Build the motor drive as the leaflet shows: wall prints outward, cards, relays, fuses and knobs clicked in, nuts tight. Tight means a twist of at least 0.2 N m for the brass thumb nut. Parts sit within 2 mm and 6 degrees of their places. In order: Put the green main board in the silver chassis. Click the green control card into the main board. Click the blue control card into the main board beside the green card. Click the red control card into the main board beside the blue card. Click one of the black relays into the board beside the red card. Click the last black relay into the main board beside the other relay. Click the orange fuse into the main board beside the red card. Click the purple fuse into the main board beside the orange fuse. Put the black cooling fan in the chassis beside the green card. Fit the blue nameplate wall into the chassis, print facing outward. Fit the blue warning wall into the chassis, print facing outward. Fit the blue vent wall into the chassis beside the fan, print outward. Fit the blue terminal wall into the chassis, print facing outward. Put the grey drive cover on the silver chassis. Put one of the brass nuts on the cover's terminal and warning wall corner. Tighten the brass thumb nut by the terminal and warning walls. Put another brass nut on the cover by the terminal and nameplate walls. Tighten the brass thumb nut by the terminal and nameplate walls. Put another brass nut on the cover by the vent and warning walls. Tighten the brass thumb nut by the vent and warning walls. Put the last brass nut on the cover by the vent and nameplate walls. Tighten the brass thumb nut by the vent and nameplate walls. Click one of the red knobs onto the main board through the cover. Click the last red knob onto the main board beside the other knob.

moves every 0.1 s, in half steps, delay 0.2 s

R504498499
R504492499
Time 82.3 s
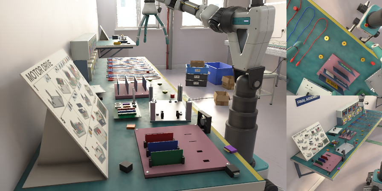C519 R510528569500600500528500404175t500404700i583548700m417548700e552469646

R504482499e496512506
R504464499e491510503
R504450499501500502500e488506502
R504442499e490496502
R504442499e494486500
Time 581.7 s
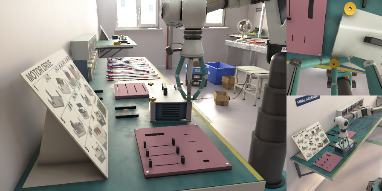C519 R541565439500600500534500594019t500483698i513508699m487508699e544493528

R501496497501578502500
R501496497500568500500
R501496497500564500500
R501496497500562500500
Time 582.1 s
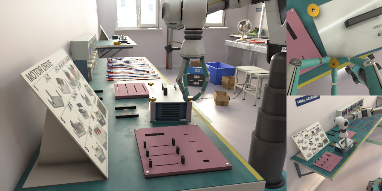C519 R542565439500600500579500561019t500483698i513508699m487508699e545496528

R501496497501562502500
R501496497501564502500
R501496497501564502500
R499496498500564500500
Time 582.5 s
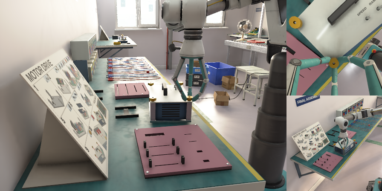C519 R542565439500600500596500527019t500483698i513508699m487508699e546498527

R499496498498562501500
R499496498498562501500m518483490
R500496500501560502500
R502498499500496500500i477488490m517481491
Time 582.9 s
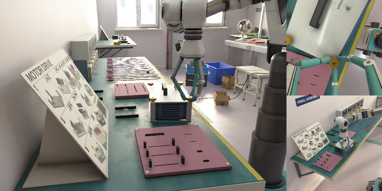C519 R542565439500600500599500490019t500483698i514507699m488509698e546499527

hold
hold
hold
hold
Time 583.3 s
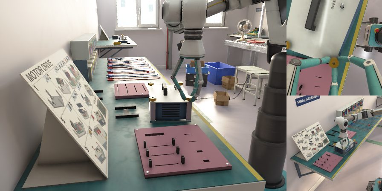C519 R542565439500600500599500486019t500483698i513508699m487508698e546500527

R501496497501508502500
R501496497501516502500
R501496497501522502500
R502496499500524500500
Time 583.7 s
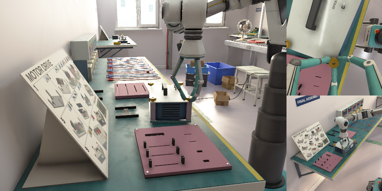C519 R542565439500600500599500485019t500483698i513508699m487508698e546500527

R500496500500524500500
R500496500500524500500m517480491
R502496499500524500500
R502496499501524502500
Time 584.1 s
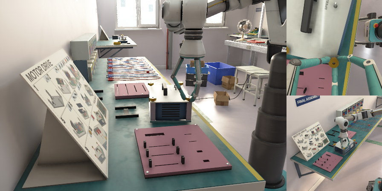C519 R542565439500600500596500471019t500483698i514507699m488509698e547500527

R502496499501520502500i477489490m515479491
R500496500501514502500
R500496500500510500500i475491490
R503496501500510500500i474490490m518487492
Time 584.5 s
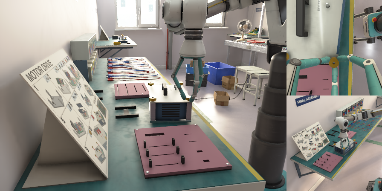C519 R541565439499600500591501459019t500483698i515506699m487507698e547501527

R503496501500510500500
R502496499500510500500i475490490m519489492
R504496499500508500500
R504496500500508500500
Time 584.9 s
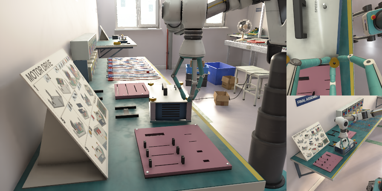C519 R541565439500600500589500454019t500484698i515506699m486503698e547501527

R504496500500508500500
R504496500500510500500m519489492
R504496500500510500500
R504496500500510500500
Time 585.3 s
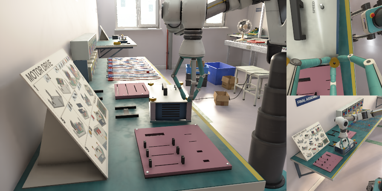C519 R541565439500600500587500451019t500484698i516506699m487504698e547502527

R504496500501508502500
R504496500503508501500t501515495i473492490m519489492
R504496500502510499500
R504496500500510500500
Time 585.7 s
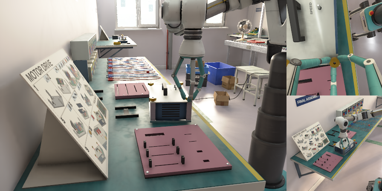C519 R541565439500600500584500446019t500484698i516506699m487505698e547502527

R504496500500510500500
R506496500500510500500t501515495i472493489
R506496500500514500500
R506496500500518500500
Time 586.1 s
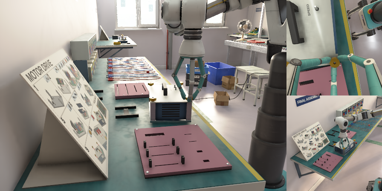C519 R541565439500600500581500442019t500484698i516506699m487506698e547502527

R506496500500518500500
R506496500500514500500t501515495i471494489m519489492
R506496500500510500500
R506496500500510500500
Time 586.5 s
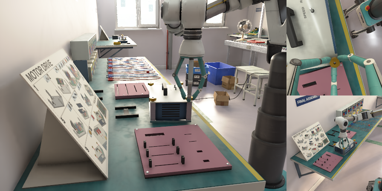C519 R541565439500600500576500435019t500484698i516506699m488507698e548503527

R506496500500510500500
R506496498501510502500t501515495i470495489m520487491
R506496498501508502500
R505496496500508500500t501514495i469495488
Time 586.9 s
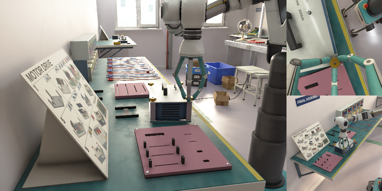C519 R541565439500600500572500431019t500484698i516506699m487508699e548503527

R505496496500508500500
R505496496500508500500
R505496496500508500500t501514495i470497489m521485490
R505496496500510500500
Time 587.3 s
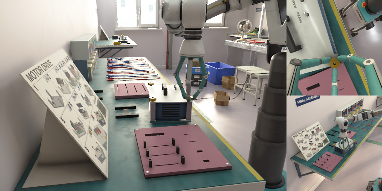C519 R541565439500600500569500428019t500485698i515506699m487509699e548503527

R503496497500514500500t501514496i469498489
R503496497500520500500
R505496496500524500500t501513496i469500489m521483490
R505496496500524500500t501513496m520483490
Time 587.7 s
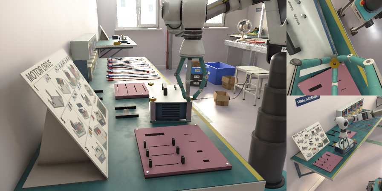C519 R541565439500600500564500423018t500485698i515506699m487509699e548504527

Rt501513496i468501489m520482490
Rt501513496m519481490
R502496495500504500500t501512496
Rt501512496m519480490
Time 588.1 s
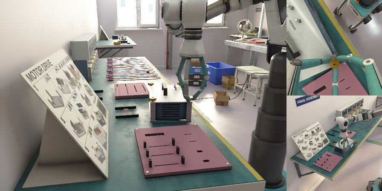C519 R541565439500600500555501417018t500486698i515505699m487510699e548504527

Rt501513496
Rt501509497i480494493m515485493
R502496495498498501500t500503499i492500498m505495498
R502496495498494501500t500499500i500501500m499500500
R503498497500488500500t500499500i500503500m498501500
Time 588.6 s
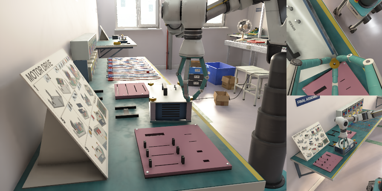C519 R541564439500600501554500416019t500485698i515504699m487510699e548504526

R503498497500480500500t500499500i500503500m498501500
R503498497500470500500t500499500i501503500m498501500
R504498499500456500500t500495500i505505500m495503500
R504498499501424502500t500492501i506506500m494502501
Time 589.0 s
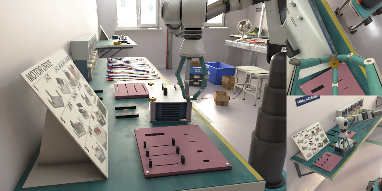C519 R541564439500600500561500421024t500482698i517506699m485511699e548504527

R504498499501390502500t500492501i504505500m494501500
R502498499500368500500t500496501
R503498501502358499500m498500500
R502498499502356499500t500501500
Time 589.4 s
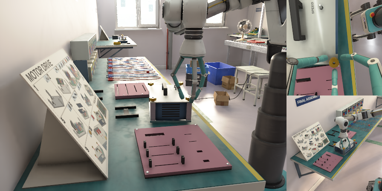C519 R542564439499600500591501459038t500474699i523512699m479513699e547501527

R503498501500356500500
R502498499500356500500e493482505
R503498501500356500500i500501500
R502498499500354500500
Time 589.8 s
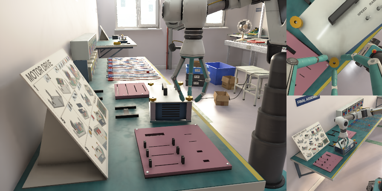C519 R541564439500600500591500542039t500474699i523512699m478513699e545496527

R502498499500362500500
R502498499500404500500
R502498499500450500500
hold
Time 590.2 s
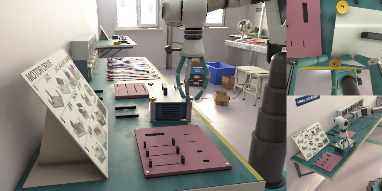C519 R541564439500600500529500596039t500474699i522513699m478513699e544493528

hold
hold
Rt500502500i498499500m502498500
Rt500508500i493496500m507496500
R504498499t500502499i497498499m503498499
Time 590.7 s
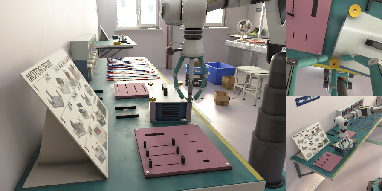C519 R541564439500600500516500599039t500474699i522513699m478513699e544492528

Rt500508498i490494497m510494497
Rt500503500i498499500m503498500
Rt500502501i498499501
Ri499499500m501500500
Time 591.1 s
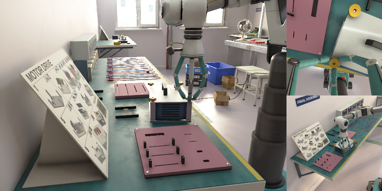C519 R541564439500600500517500599023t500481698i515509698m485509698e544492528

Rt500507497i489494496m511494496
Rt500514494i482489492m518489492
Rt500510496i486492494m514492494
Ri487491495m514492495
Rt500509497i487491495
Rt500510497i486491495m514491495
Rm515491494
Rt500511497i485490494
Rm516490494
Ri484489494
Rt500512496m517490493
R502496499i483489493m517489493
Rt500513496i483488493
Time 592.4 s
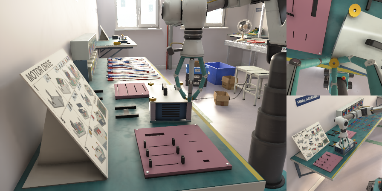C519 R541565439500600500517500599019t500483698i513508698m487508698e544492528

Ri482488492m518489492
Rt500514496m519489492
hold
Rt500514495i481487492m520488491
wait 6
R504494499500508500500
R504494499500516500500
R504494499500522500500
R501494497501524502500
R501494497501524502500
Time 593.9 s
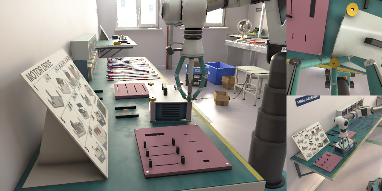C519 R541564439500600500522500598019t500483698i514508698m488508698e544492528

R501494497500524500500i480489491m518486491
R502494499498524501500
R502494499498524501500i479490491m517484491
R502494499500524500500
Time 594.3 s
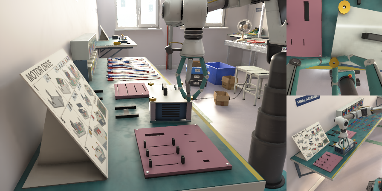C519 R542564439500600501536500593019t500483698i515506698m489509698e544492528

R499494498500524500500i477492491m515483492
R499494498500520500500
R499494498501514502500i476494491m514481492
R500494500501510502500
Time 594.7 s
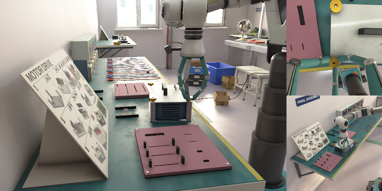C519 R542564439500600500548500588019t500483698i516505698m490510698e544493528

R502494499500510500500i476495491m513479492
R500494500500510500500
R500494500500510500500i475496491m512478491
R502496499500510500500
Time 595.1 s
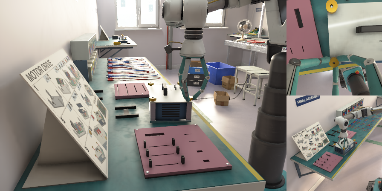C519 R542564439500600500553500585019t500483698i515505698m490510698e544493528

R502496499500510500500i475497491m512477491
R502498499500498500500
Rm511476491
hold
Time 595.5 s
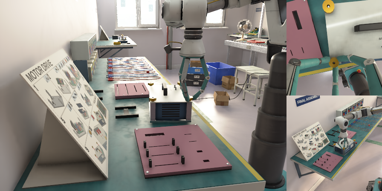C519 R542564439500600500557500582019t500483698i515505698m490510698e544494528

hold
Ri475497491m511475491
R502496499500494500500t500507498i487498496m507490496
R502496499500484500500t500501500i500499500m501500500
R501498497501474502500t500499500i502500500m499501500
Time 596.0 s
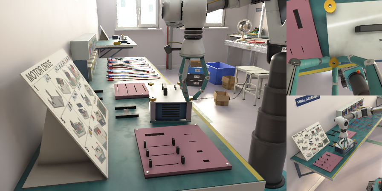C519 R542564439500600500555500584019t500482698i514506698m489509698e544493528

R503498497501468502500t500499500i502500500m499501500
R504498499500470500500t500498500i502501500m498500500
R504496499500474500500t500497500i502501500m498500500
R502496499500482500500i503501500m497501500
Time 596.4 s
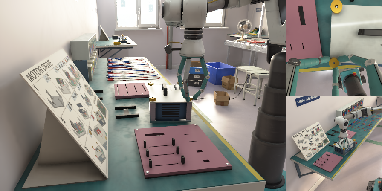C519 R541564439500600500543500590023t500481698i516508698m487511698e544493528

Rt500499500i503502500m496502500
Rt500498501i503503501m494502501
Rt500498501i503503501m495501501
Rt500498501m496500501
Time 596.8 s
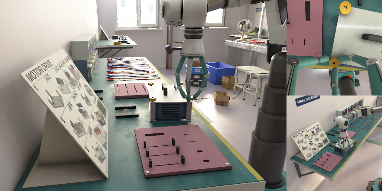C519 R542564439500600500532500595029t500478698i519509698m484512698e544492528

Rt500498500
hold
Rt500499500i500501500
R504500499
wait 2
Rm499500500
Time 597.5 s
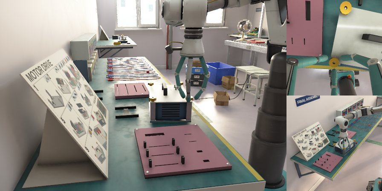C519 R542564439500600500532500595037t500475699i522512699m479512700e544492528

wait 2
R502480499i499499500m502499500
R503464501t500506499i492496498m509495498
R502450512500506500500t500501500i499499500m502499500
R501448525500510500500t500504499i495497499m506497498
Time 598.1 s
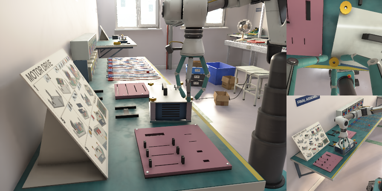C519 R542563439500600500532500595036t500475699i521512699m479512700e544492528

R499458543500518500500t500499501i503502501m496502501
R497472555500522500500i502501501
R498486563500526500500
R497492567502526499500
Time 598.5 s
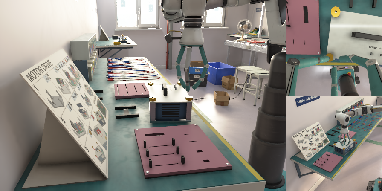C519 R541555444500600500538500592029t500478699i518510699m483510699e542488532

R497496578502532499500
R496496593502538499500
R493498613500546500500
R491498627500550500500
